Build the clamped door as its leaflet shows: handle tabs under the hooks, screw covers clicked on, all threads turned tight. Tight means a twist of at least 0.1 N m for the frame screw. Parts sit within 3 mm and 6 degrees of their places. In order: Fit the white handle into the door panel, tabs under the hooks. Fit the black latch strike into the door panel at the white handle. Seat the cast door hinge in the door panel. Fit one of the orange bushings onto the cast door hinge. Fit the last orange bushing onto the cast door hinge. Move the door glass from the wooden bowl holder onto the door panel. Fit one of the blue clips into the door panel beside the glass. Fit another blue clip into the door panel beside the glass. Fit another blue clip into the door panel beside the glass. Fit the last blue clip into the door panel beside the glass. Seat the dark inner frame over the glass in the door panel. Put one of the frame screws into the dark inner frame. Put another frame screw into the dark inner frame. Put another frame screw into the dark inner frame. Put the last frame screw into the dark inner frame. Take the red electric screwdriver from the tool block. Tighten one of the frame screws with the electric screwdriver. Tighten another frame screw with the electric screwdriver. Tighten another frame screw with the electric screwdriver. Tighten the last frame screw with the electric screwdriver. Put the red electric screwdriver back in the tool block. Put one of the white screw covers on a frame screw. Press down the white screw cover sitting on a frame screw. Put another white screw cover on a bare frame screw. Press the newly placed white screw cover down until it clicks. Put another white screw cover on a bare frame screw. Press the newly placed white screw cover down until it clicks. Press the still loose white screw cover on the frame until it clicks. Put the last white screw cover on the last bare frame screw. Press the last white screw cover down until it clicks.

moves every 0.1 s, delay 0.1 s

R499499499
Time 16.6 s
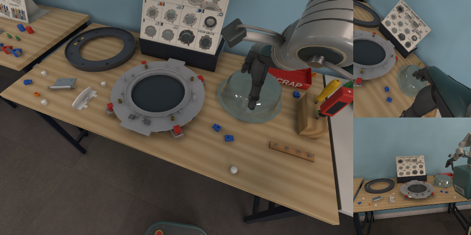C555 R540574322500600500512500599096t515488623i521606624m504606625r487607622l472604602e611552271

R498500499
R497500499500500501500
R494502498499501503500
R490502497498502505500
R487503496496502507500e500499501
R484503496495503509500
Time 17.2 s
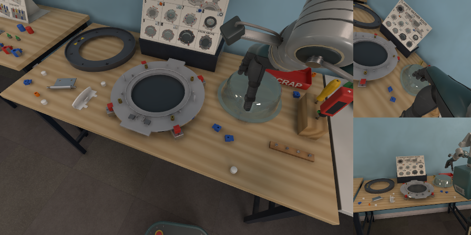C555 R537575321495600497513503599096t515488623i521606624m504606625r487607622l472604602e611552271

R481504494494504512500
R478505493493505514500
R476504492491506515500
R473503491489508517500
R470503489487509518500
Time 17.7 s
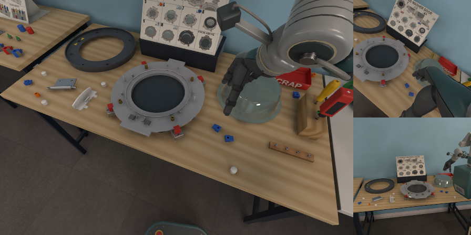C555 R526577318471595485519521596096t515488623i521606624m504606625r487607622l472604602e609555274

R468502487485511519500
R467499487483513520500
R466497486480515521500
R466495486477517521500
R466493486474519521500
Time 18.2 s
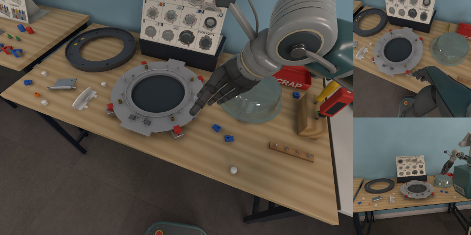C555 R508577311436571470526557578096t515488623i521606624m504606625r487607622l472604602e605560279

R466490487471521520500e506467497
R467488489467523520500
R469484492464526519500
R469484494461526517500
R471483498458527515500
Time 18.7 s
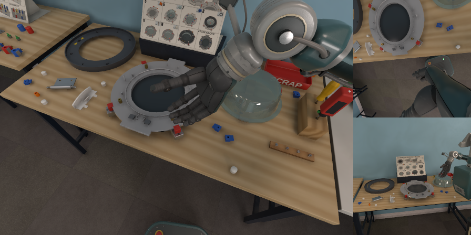C555 R490568305406526476521596521096t515488623i521606624m504606625r487607622l472604602e604554281

R473483501455528514500
R475484505452529512500
R477485509449530511500
R479487513447530509500
R481488517445530509500
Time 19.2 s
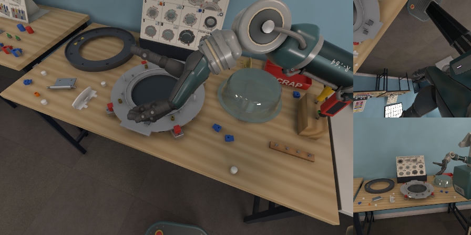C555 R477559309402502520489577437096t515488623i521606624m504606625r487607622l472604602e599558286

R483490521442530509500
R485492524440530509500
R486494528439531509500
R486495533438533511500
R488495539439535513500
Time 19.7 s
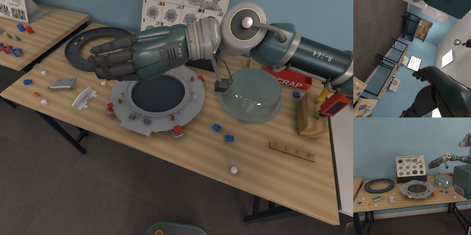C555 R469556324422534553439484422096t515488623i521606624m504606625r487607622l472604602e596554289

R492496542444537514500e487433500
R496497542453537514500e486448501
R501501546455541513500e484464504
R507505549455544511500e484476506
R510506539464539508500e486487507
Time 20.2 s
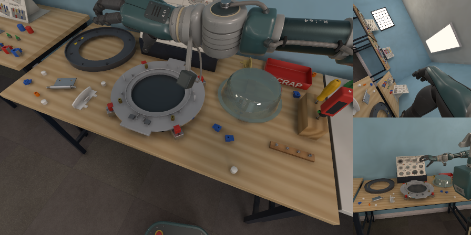C555 R467555344443565550427432506096t515488623i521606624m504606625r488607622l472604602e591533291

R511504525474533507500e489493506
R513504518478531506500e489494506
R516507513479530504500e490494505
R517509508479529503500e489493505
R519511504480528503500e489492504
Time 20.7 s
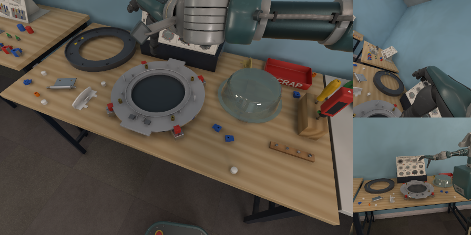C555 R476560356463583541458445572096t515488623i521606624m504606625r488607622l472604602e585528294

R520513500481528502500
R522515496481529502500
R523515492482529501500
R523514489483528500500e490491502
R523513487484528499500e490489501
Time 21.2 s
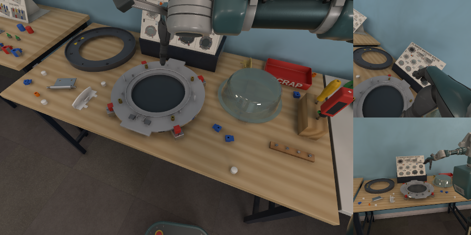C555 R488568355478594525504476597096t515488623i521606624m504606625r488607622l472604602e580525296

R523512485486527499500e490490501
R523510484487527498500e491493502
R522508484489525497500e491492501
R519506484491523497500e491492501
R517503484493521496500
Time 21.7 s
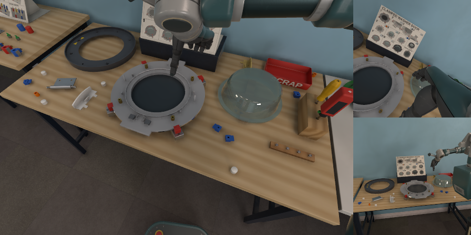C555 R502574347489599509549497587096t515488623i521606624m504606625r488607622l472604602e575520296

R516502485494519496500
R514501486495517496500
R512500488496514496500
R509499490497511497500e495496500
R506499492497509497500e496495499
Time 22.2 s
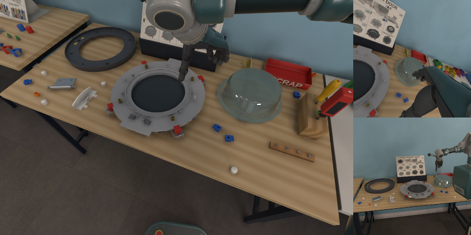C555 R510576340497600502573501568096t515488623i521606624m504606625r488607622l472604602e572517296

R503499494498506498500
R501499496499503498500
hold
hold
R499500499
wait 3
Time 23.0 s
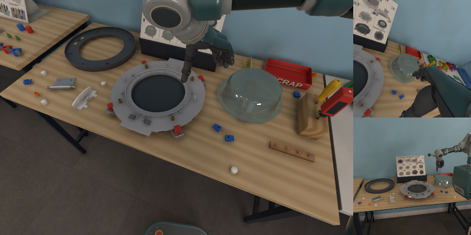C555 R512575338500600500578500562096t515488623i521606624m504606625r488607622l472604602e571515296

R498499498
hold
hold
R498500499
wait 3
Ri501500500r500492501l500498501
Ri502500500m501500500r500462496l502480507
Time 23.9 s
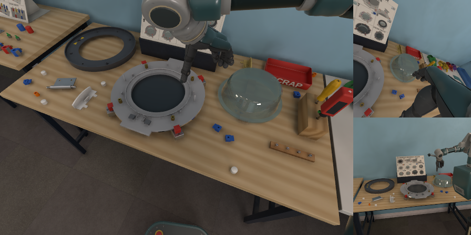C555 R512575338500600500578500562096t515488623i521606624m504606625r488607622l472604602e571515296

Rm502500500r502437471l505448498
Ri502500500r502445450l507437471
Rr502472451l505457452
Rr501495472l503484462
Rl500501483
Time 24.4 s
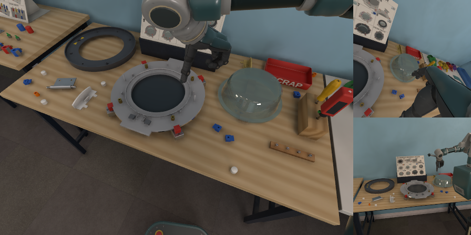C555 R512575338500600500578500562096t515488623i524605624m506606625r489540572l479537570e571515296

Rr500500497l500501496
Rr500500498l500501497 B500501499
B500505498
B499511495
B498518493
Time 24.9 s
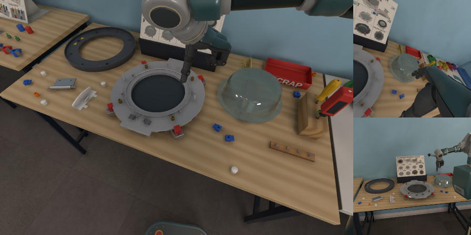C555 R512575338500600500578500562096t515488623i524605624m506606625r490540566l478539561e571515296

B498524490
B498530488
B498535486
B497540484
B497544481
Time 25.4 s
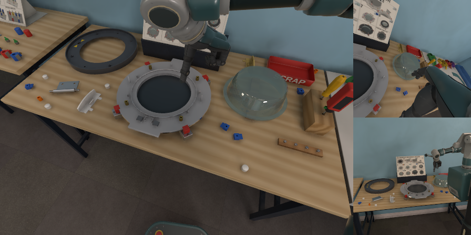C555 R512575338500600500578500562096t515488623i524605624m506606625r490540566l478539560e572515297

B497549479
B497554478
B497558476
B497561474
B497564473
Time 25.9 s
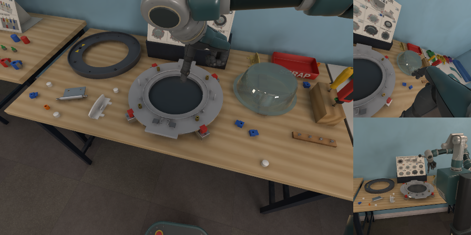C555 R512575338500600500578500562096t515488623i524605624m506606625r490540566l478539560e573515297

B496567473
B496569472
B496570471
B496571470
B496572470
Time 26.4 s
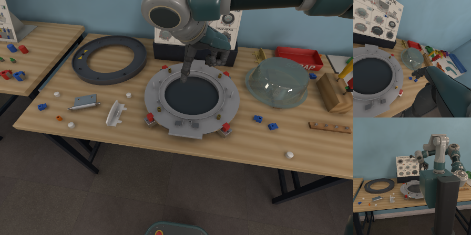C555 R512575338500600500578500562096t515488623i524605624m506606625r490540566l478539560e574515297

B496572469
B496572470
B496571470
B496569471
B497567472
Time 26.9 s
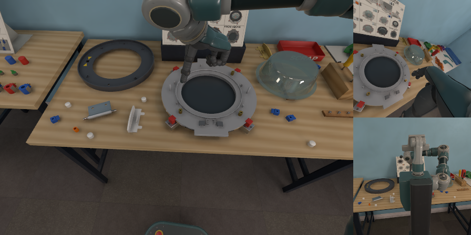C555 R512575338500600500578500562096t515488623i524605624m506606625r490540566l478539560e574515297

B497565473
B497562474
B496558475
B497555477
B497551479
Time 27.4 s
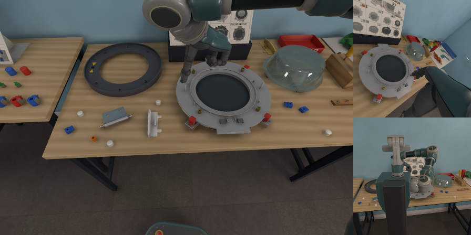C555 R512575338500600500578500562096t515488623i524605624m506606625r490540566l478539560e574515297

B497546481
B497541483
B497536485
B498530488
B498524490
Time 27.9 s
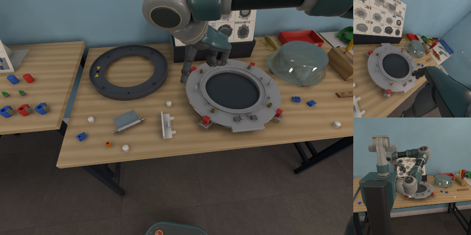C555 R512575338500600500578500562096t515488623i524605624m506606625r490540566l478539560e573515297

B499519492
B499513494
B499507497
hold
hold
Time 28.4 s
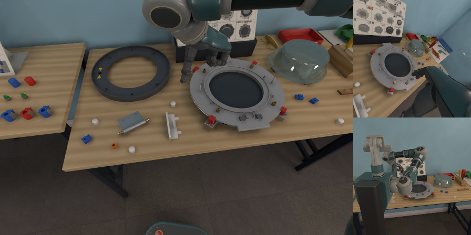C555 R512575338500600500578500562096t515488623i524605624m506606625r490540566l478539560e572515296

hold
hold
hold
R496504499500501500500t500503501i500494501m500497500e497499501
R495509500500502500500t500508501i500489501m500492500e493497501
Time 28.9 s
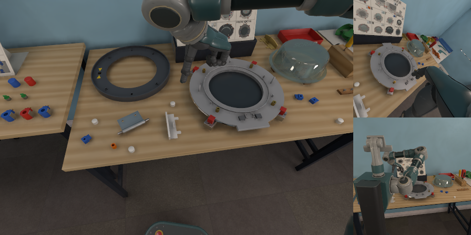C555 R512575338500600500578500562096t515488623i524605624m506606625r490540566l478539560e571515296

R493517502500504500500t500512501i500486501m500488500e486493502
R490524503500506500500t500511500i500488500m500488500e479492504
R487532504501508500500t500512500i500489500m500488500e476502510
R486537505501508500500t500512500i500489500m500488500e477515515
R486539505500509500500t500514500i500488500m500488500e478522517
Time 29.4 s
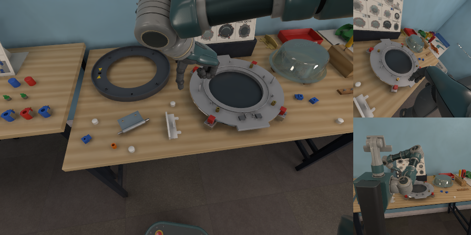C555 R508588339500600500584500554069t515504624i524586626m506590625r490540566l478539560e563513299

R486539505500509500500t500512500i500488500m500488500
R486539504500509500500t500511500i500488500m500488500
R486539504501509500500t500510500i500488500m500488500
R486538505501509499500t500509500i500494500m500488500
R486539505500508500500t500509500i500495500m500495500
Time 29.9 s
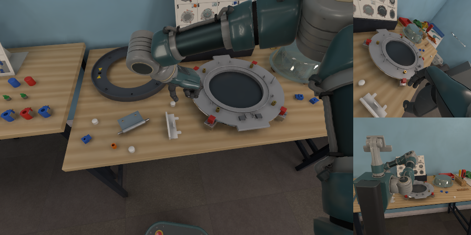C555 R501608342500600500592500539033t515521624i524567626m506571625r490540566l478539560e551526307

R486539504500508500500t500503500m500496500
R486539504501509500500t500504500e482539508
R486538505501509500500t500502499i500498499m500497499l501500499e484549507
R487538505500509500500t500507499i499496499m500495499r500500498l501500497
R488536504500508500500t500501500i500501500m501500500r501500500l500500499
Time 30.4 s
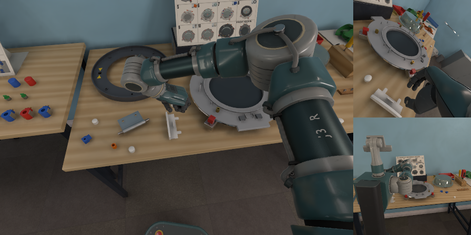C555 R494629345500600499597500524020t515529624i524563625m506565625r490540566l479539560e541546311

R489530502501506500500r500500501e490549498
R492521501501505500500r500500501l500500501e498544496
R497514500i500501500m500501500e499530496
R498505501501501500500e498510498
hold
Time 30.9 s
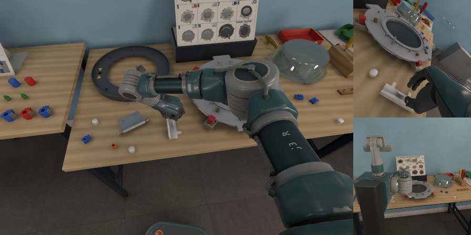C555 R490641346500600499599500515020t515529624i524565625m507565625r490540566l479539559e536566310

hold
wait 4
R501500499
hold
hold
hold
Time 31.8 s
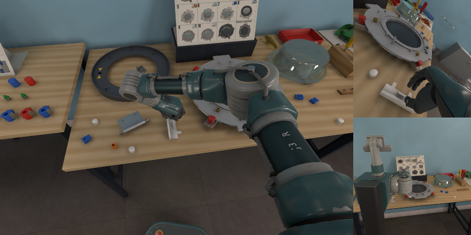C555 R490641347500600500599500515020t515529624i524565625m507565625r490540566l479539559e536566310

R496504498
R493510498e493512497
R489516498500499500500e490521495
R488519499500498500500e489526493
R491519498e491524493
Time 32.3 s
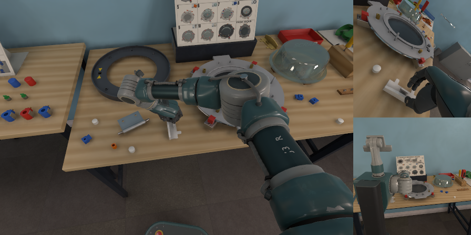C555 R487646346500600500599500516020t515529624i524565625m507565625r490540566l479539559e534571309

R496517498t500503500i500497500m500498500e495521493
R499513499t500505500i500495500m500495500e497516495
R500509499e498512496
R500504499t500504500i500495500m500495500
Rt500504500i500495500m500495500
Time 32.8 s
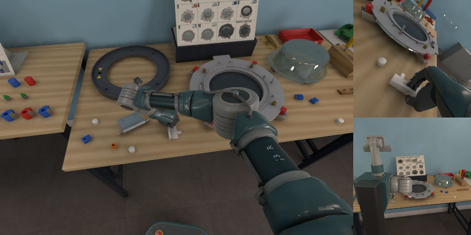C555 R485653346500600500599500516012t515534624i524560625m507561625r490540566l479539559e531581306

Rt500504500i500495500m500495500
Rt500504500i500495500m500495500
Rt500501500i500494500m500497500
Rt500504499i499498499m500498499
Rt501511496i499496497m499496497r500500497l500500498
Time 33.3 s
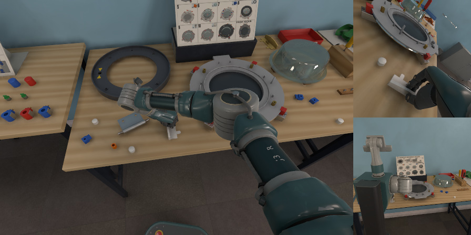C555 R485653346500600500599500516004t515536625i524555626m507555626r490540566l479539559e531581306

Rt502518493i498494496m499494496l501500497
Rt502518493m499493496r500500497
Ri498492497r500500497l501501497
Rt501515494i498491497r500500497
Rr500500497l500500498
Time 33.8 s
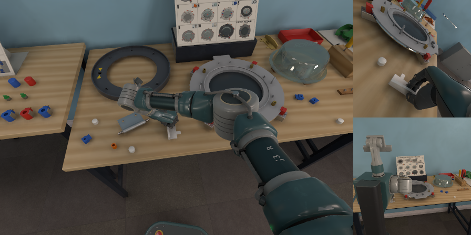C555 R485653346500600500599500516002t515538624i523555625m506555625r490540562l479540556e531581306

Rr500500497l500500498
R500496499
R501491498500499500500r500501497l500501498e505502500
R507483498500496500500e515501501
R516475497500492500500e528492504
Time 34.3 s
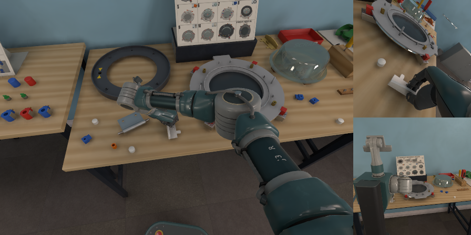C555 R486651346500600500598500518002t515538624i523555625m506555625r490540558l479540553e532581306

R529467495500486500500r500501499l500501499e544477507
R540464493500481501500e560470504
R550467492500476501500e569470497
R555472491499473500500r499501499l500501499e575475487
R558481490499471500500
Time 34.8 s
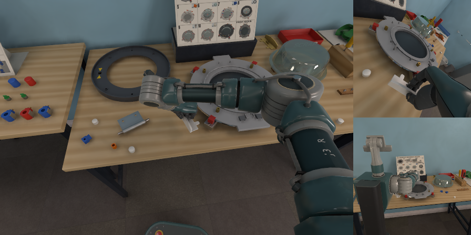C555 R505635343499600501588501548002t515538624i523555625m506555625r490542557l478541551e557571307

R559489489499471501500
R560495489499470501500e575480457
R560499490499470500500e570479449
R560501490499469500500
R560502489499469501500
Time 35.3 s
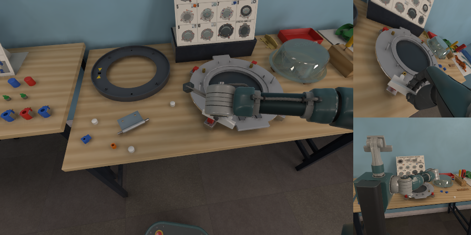C555 R536631339498600499550502587002t515538624i523555625m506555625r490542556l478542551e596560289

R561504489499470501500
R560507490499470501500e537491431
R554509491499472500500e525491443
R546508493500476500500e516493456
R533506495500483501500
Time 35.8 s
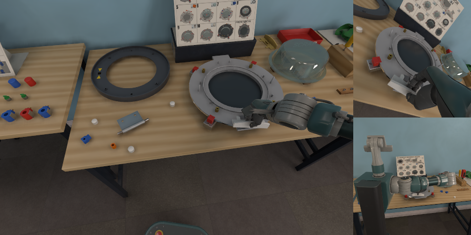C555 R566634335499600497499503600002t515538624i523555625m506555625r490542556l478542551e618554256

R521504497500489501500
R509502498
hold
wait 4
R498500498
hold
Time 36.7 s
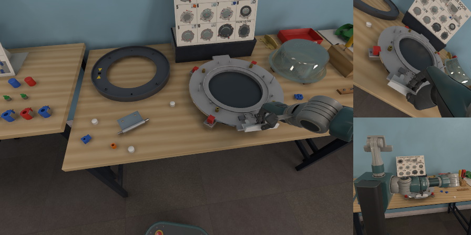C555 R574636334498600497486503599002t515538624i523555625m506555625r490542556l478542551e621553247

hold
hold
R497501501
R495504502501499500500
R494507502502499500500
R494508501502499500500
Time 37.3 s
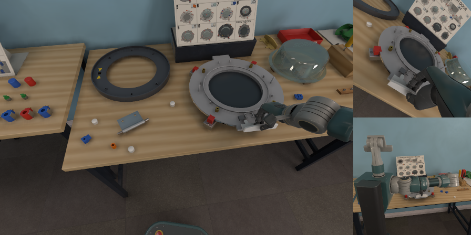C555 R573637334498600497485503599002t515538624i523555625m506555625r490542556l478542551e620554248

R496506500
R498504500
hold
hold
hold
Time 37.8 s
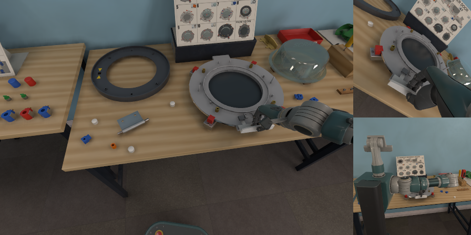C555 R572640335498600499484501599002t515538624i523555625m506555625r490542556l478542551e620555249

R499500500
R498500502
R497499504
R497499505
R498499505
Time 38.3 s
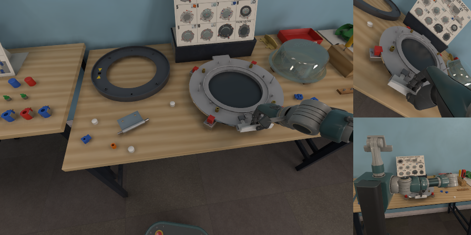C555 R571640336498600499484501599002t515538624i523555625m506555625r490542556l478542551e620555250

R498500505
R498499505
R498499505
R498499505
R498500505
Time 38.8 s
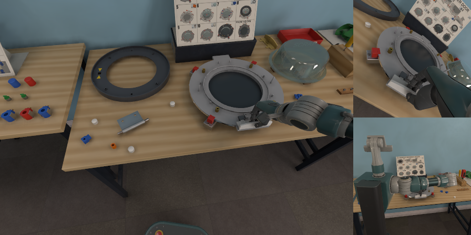C555 R571640339498600499484501599002t515538624i523555625m506555625r490542556l478542551e619555253

R498499504
Rm500495498r500501500
R499500499
hold
R499499499
